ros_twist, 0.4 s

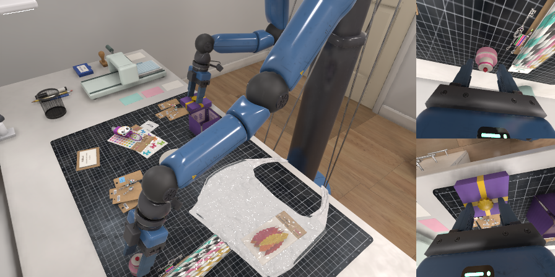R 372 -169 41, 23 9 -97, -35 94 0, 55. L 669 477 40, 38 17 -91, -41 91 0, 55. Base. Camera 587 831 691, -20 -73 -65, -96 27 -1

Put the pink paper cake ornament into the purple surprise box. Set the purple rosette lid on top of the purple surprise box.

right_twist: {linear: {x: -0.001, y: 0.001, z: -0.001}, angular: {x: 0.00, y: 0.00, z: 0.00}}
right_gripper: {position: 0.028}
left_twist: {linear: {x: -0.001, y: 0.001, z: -0.001}, angular: {x: 0.00, y: 0.00, z: 0.00}}
left_gripper: {position: 0.027}
cmd_vel: {linear: {x: 0.000, y: 0.000}, angular: {z: 0.000}}
